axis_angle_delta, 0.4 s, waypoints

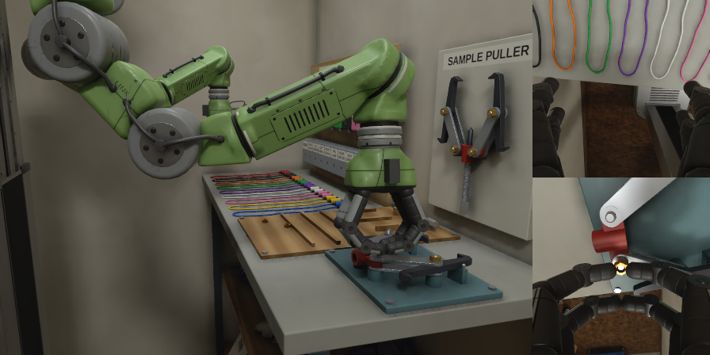R 471 -363 47, -3 -15 -99, 97 -22 0, 8, tips 18 -11 130, 18 12 131, -18 7 129, -18 -8 129. L 393 355 119, 0 0 -100, 0 -100 0, 126, tips 18 74 147, 18 -74 147, -18 -74 147, -18 74 147. Base. Camera 153 -828 259, 30 94 -18, 95 -31 -1

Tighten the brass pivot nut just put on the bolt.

right position: -1.2 1.1 -0.1; rotation: 0.00 0.01 -1.00 54.2; gripper: 0.0; thumb: 0.0 0.4 -0.2; index: 0.0 -0.5 -0.2; middle: 0.0 -0.1 0.0; ring: 0.0 0.1 0.0
left position: 0.0 0.0 0.0
base: 0.0 0.0 0.0
